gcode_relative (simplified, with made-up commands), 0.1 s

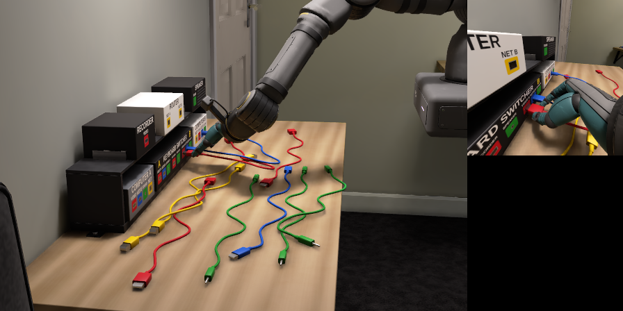R 630 109 800, 72 -5 -69, -1 -100 6, 8, tips 15 25 104, 13 52 106, 6 38 53. Base. Camera 321 1387 1165, 17 -95 -28, -98 -18 -1

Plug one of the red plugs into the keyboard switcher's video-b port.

G91 G1 X0.6 Y0.0 Z-0.4 A0.0 B0.0 C0.0 S0.0
M100 (thumb) -0.4 2.5 0.0
M100 (index) 0.9 -1.5 -0.7
